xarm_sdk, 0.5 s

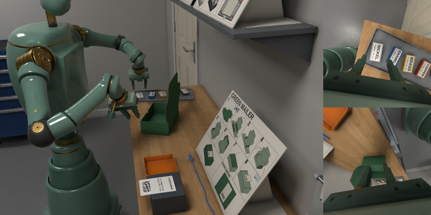R 415 -212 158, 25 45 -86, -97 17 -20, 33. L 368 294 83, -8 33 -94, 97 24 0, 58. Base. Camera 641 -1318 735, -8 89 -44, 100 7 -5
right.set_servo_cartesian([414.6, -212.4, 157.9, -166.9, 28.5, -93.5])
right.set_gripper_position(254)
left.set_servo_cartesian([367.5, 293.7, 83.3, -179.8, -19.9, 103.6])
left.set_gripper_position(451)
base.move(0.0, 0.0, 0.0)

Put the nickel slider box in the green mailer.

right.set_servo_cartesian([414.6, -212.3, 157.8, -166.8, 28.4, -93.4])
left.set_servo_cartesian([361.5, 308.4, 51.6, -179.7, -19.9, 104.0])
left.set_gripper_position(389)
base.move(0.0, 0.1, 0.0)
